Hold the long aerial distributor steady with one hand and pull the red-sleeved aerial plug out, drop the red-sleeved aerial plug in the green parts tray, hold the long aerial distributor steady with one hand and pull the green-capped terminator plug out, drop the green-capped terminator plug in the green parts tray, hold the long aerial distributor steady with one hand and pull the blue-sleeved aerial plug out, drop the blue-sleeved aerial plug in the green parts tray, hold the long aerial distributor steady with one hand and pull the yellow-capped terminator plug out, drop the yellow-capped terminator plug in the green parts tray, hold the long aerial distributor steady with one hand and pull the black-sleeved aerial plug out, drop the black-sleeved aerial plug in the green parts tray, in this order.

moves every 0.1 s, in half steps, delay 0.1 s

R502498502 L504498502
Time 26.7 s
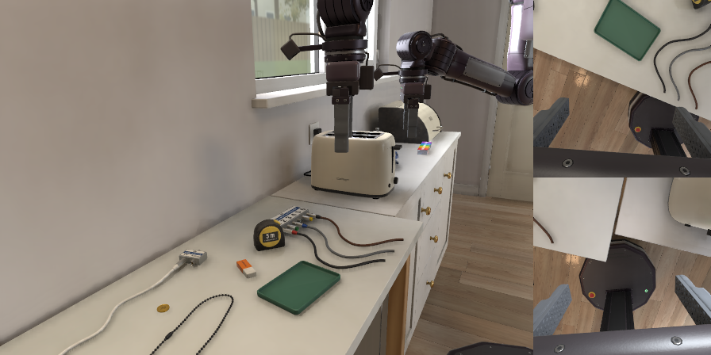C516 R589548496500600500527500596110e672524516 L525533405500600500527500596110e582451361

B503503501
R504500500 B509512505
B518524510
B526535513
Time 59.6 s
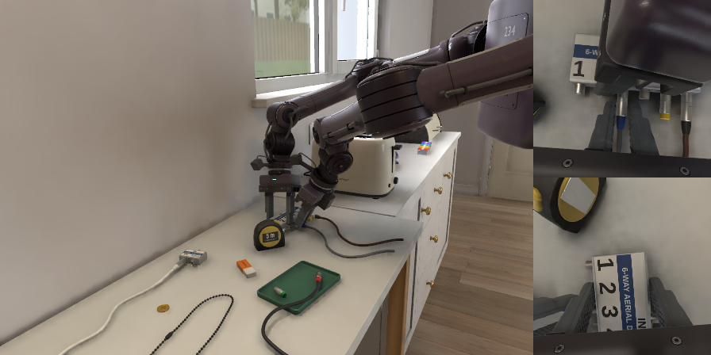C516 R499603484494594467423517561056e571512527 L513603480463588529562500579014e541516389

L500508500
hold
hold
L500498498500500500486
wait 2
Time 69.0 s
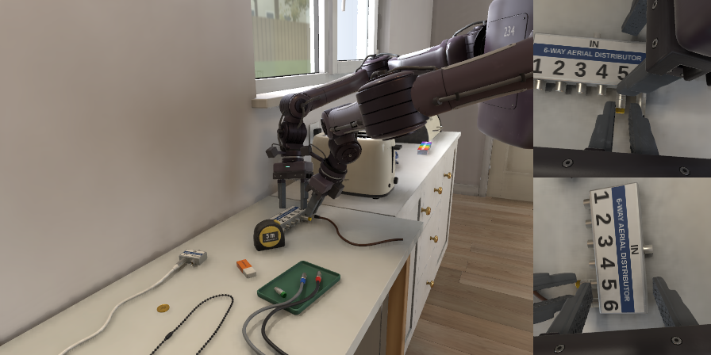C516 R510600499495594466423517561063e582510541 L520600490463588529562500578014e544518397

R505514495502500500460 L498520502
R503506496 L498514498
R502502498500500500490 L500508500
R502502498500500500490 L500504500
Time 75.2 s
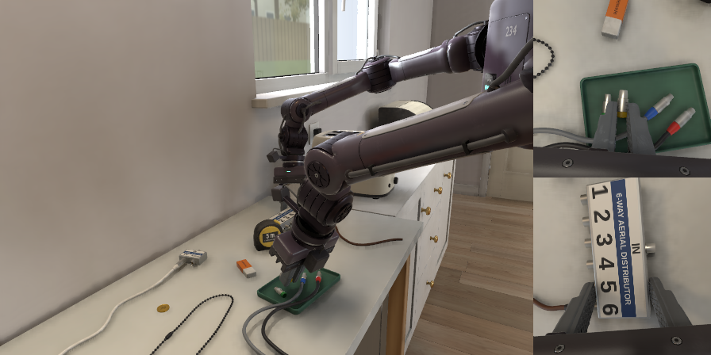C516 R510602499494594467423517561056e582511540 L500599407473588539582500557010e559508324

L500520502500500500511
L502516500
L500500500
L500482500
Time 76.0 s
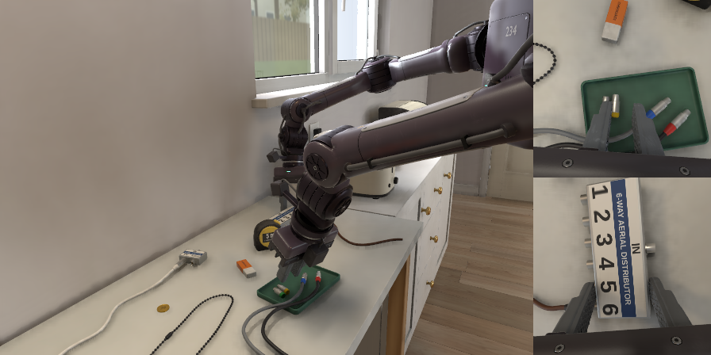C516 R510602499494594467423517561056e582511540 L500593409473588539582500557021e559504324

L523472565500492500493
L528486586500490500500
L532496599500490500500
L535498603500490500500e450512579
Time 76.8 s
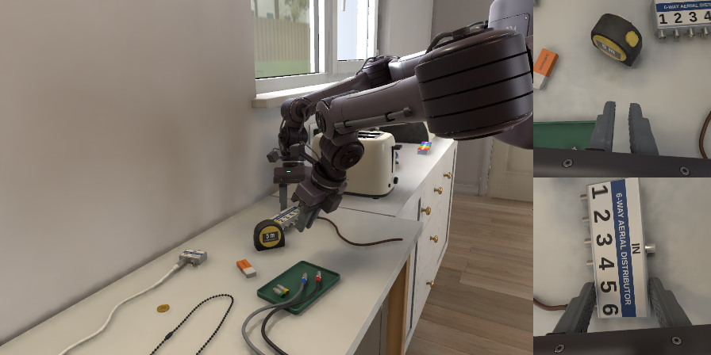C516 R510602499494594467423517561056e582511540 L512587447468588535574500568014e542509353

L533500601500490500500e477514608
L533498601500490500500e487514611
L535498600500490500500e497516611
L534502599500490500500e505512611
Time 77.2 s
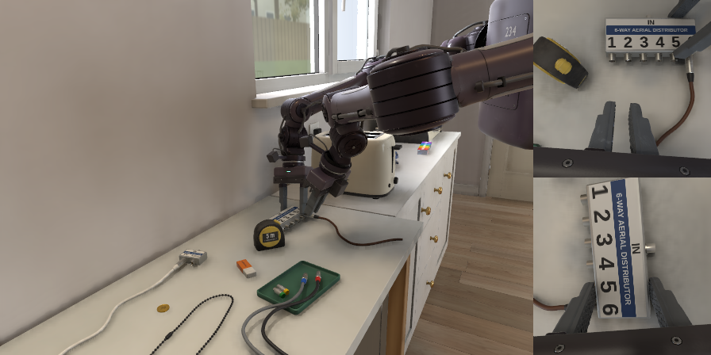C516 R510602499494594467423517561056e582511540 L520587469466588532568500573014e539512377

L528510596500492500500e514512608
L517524586500492500500e522516597
L506536570502492500500
L499532542
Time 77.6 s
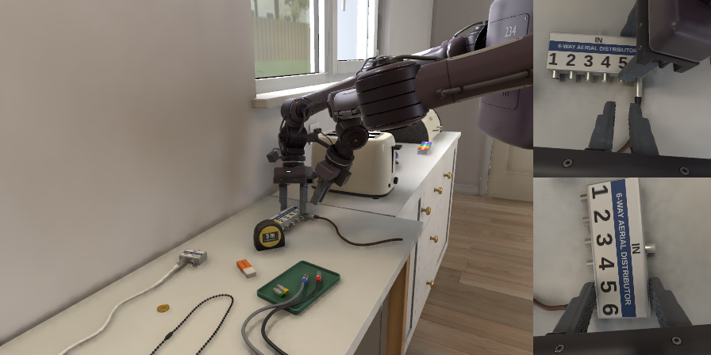C516 R510602499494594467423517561056e582511540 L525591490464589529563500578014e543515398

L499524516
L498512502
hold
hold
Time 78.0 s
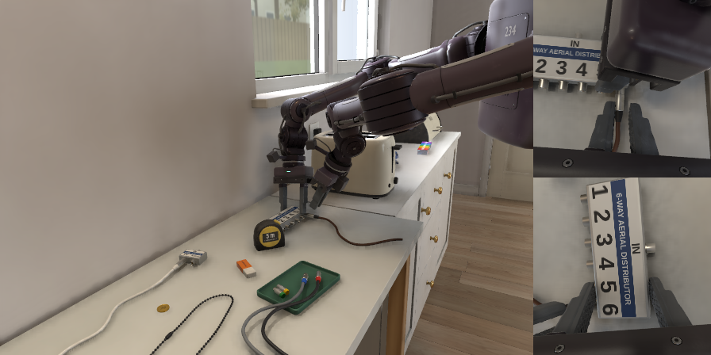C516 R510602499494594467423517561056e582511540 L524596494463588529562500578014e545517401

hold
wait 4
L501500496
hold
hold
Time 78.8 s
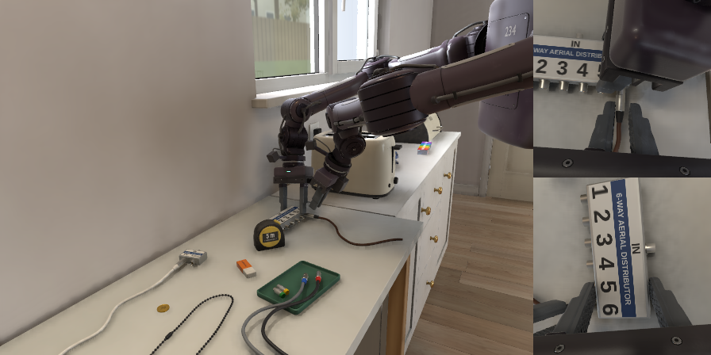C516 R510602499494594467423517561056e582511540 L524596494463588530562500578014e545517400

L502498498
L502502498
L500508500498500502500
L498516502
L496522501
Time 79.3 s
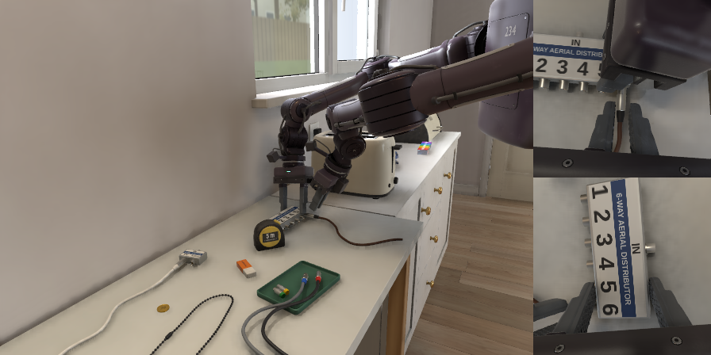C516 R510602499494594467423517561056e582511540 L524598494463588529562501578014e545518401

L496522501
L496520501
L498518502
L498512500
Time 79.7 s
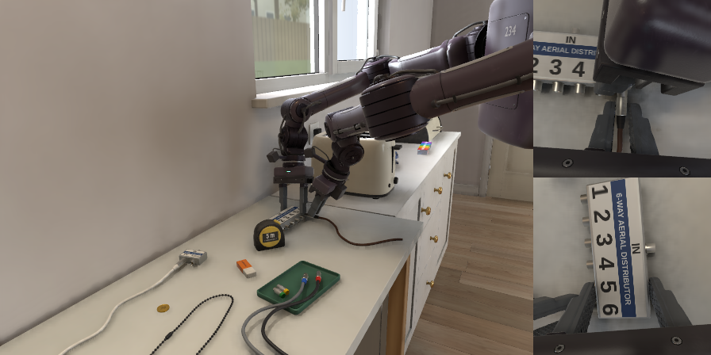C516 R510602499494594467423517561056e582511540 L523603495463588528562501578014e546520402

L500504498
L500500498
L500500498500500500486
hold
hold
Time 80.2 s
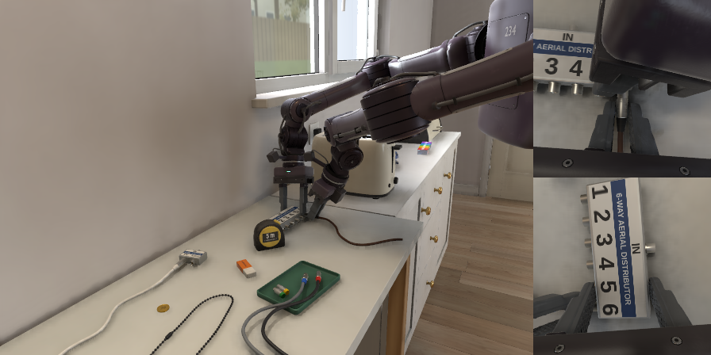C516 R510602499494594467423517561056e582511540 L523604495463588528562501578014e547520403

hold
hold
R502508498 L507498495
R502508500 L514498490
L521498485e494494489
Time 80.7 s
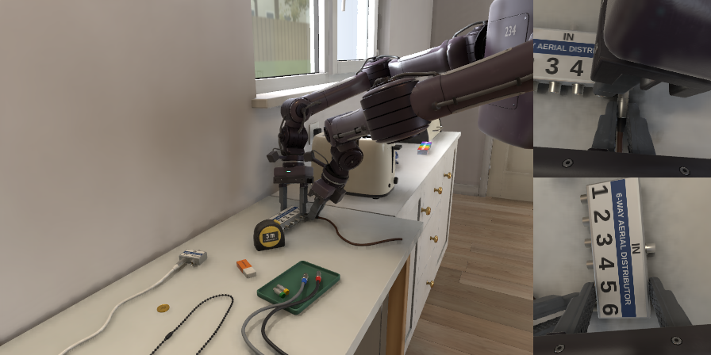C516 R510602499494594466423517561056e582511540 L523604495462588529562501579010e546520402

R500508502500500500514 L530498479500500498500
R502508502500500500507 L530498477
R504508499 L519498483
R505508497500500498500 L512500492
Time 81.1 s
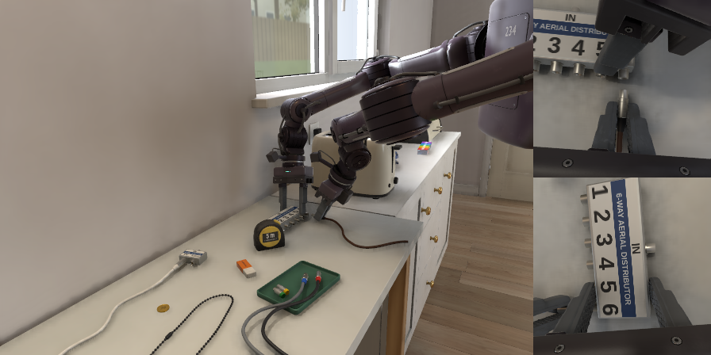C516 R509602499493594467423517562056e582511540 L528604491463588529562500579010e545520399

hold
hold
hold
hold
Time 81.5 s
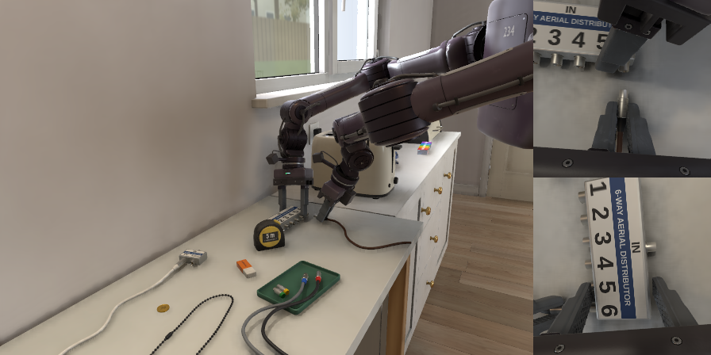C516 R510603499495594467423517562063e581511540 L528604491463588529562500579010e545520398

hold
hold
R502490500 L500482498
R500482500 L501462496
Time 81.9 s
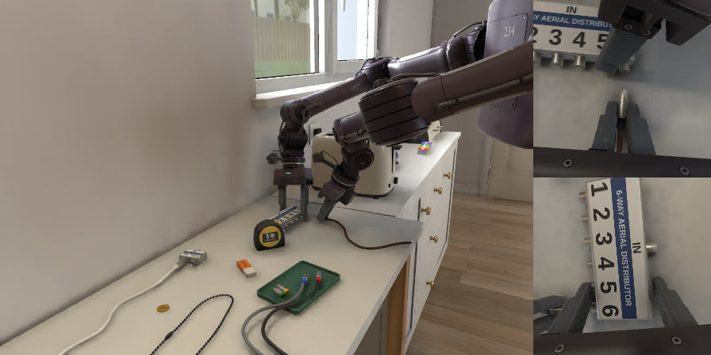C516 R510603499494594467423517562063e582511540 L528603491463588529562500579010e545520398

R498470500 L501436494500502500500
R498462502 L501416492500504500500e487462494
R498466502 L496408477500514500500
R500478500 L493414456498526500500
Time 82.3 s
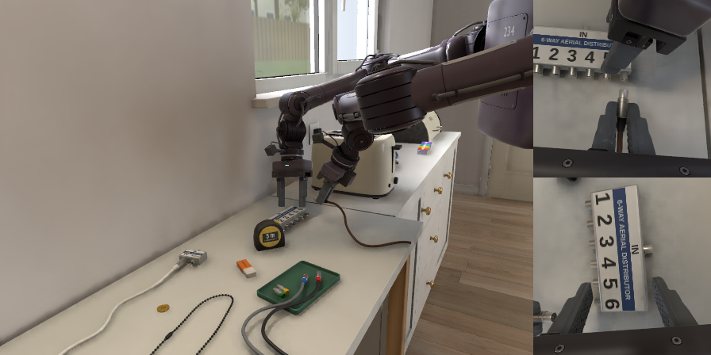C516 R509596500494594467423517562063e582508541 L528586488464588531566500575010e541512394

R500488498 L485432432500532500500
L482454416500534500500
R505500497 L482474407500536498500
R507500495 L480488405500538498500e508486386
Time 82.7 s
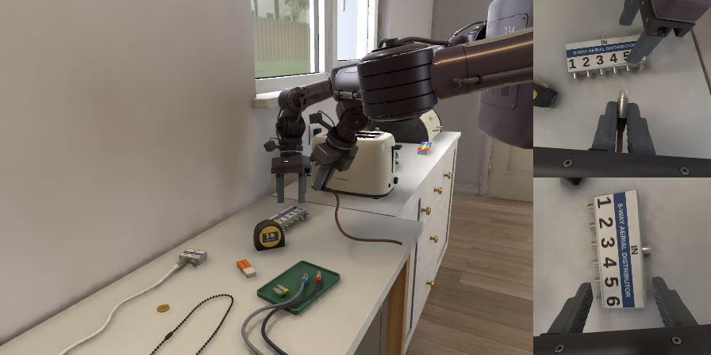C516 R509595499494594467423517562063e582508541 L524575472473588539583500556010e538507371

R516498491 L480498405500538500500e517488391
R527496484 L482500406500536500500e524488399
R536492480 L482500406500536500500
R539486474 L480498407500536500500
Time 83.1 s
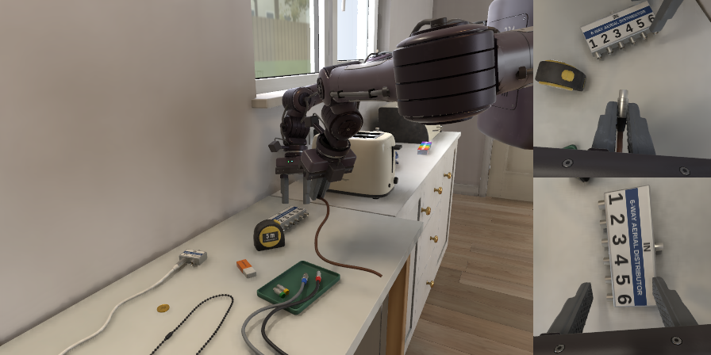C516 R514594497494594467423517562063e585508544 L519575451485588545595500531010e543504347

R541476473e518490515 L480498407500536500500
R543466473 L480500405500536500500
R541460475 L480506405500536500500
R541460475 L481516409500536500500
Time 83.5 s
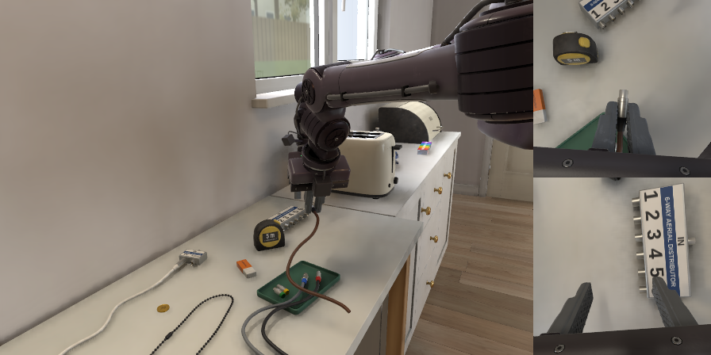C516 R522587491494594467423517562063e590506548 L514575430498588547600500503010e551502333

R536464478 L483534422498534500500
R530470481 L487550437498530500500
R518482489 L491566460500520500500e497512508
R509492495 L496576479500510502500e491522515
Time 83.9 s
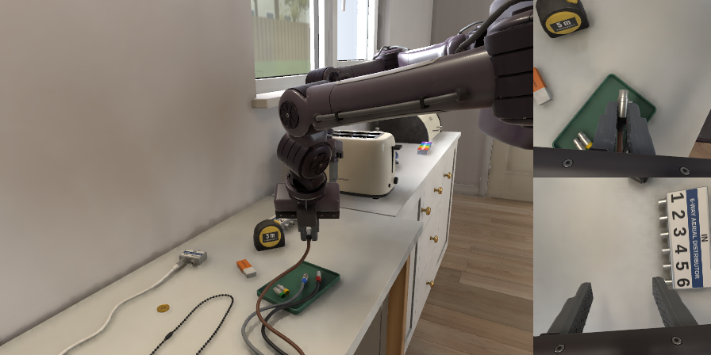C516 R529581487494594467423517562063e593504551 L511586416509588547598500482010e553503330

L501568492e489522516
L504550499
L502526500
hold
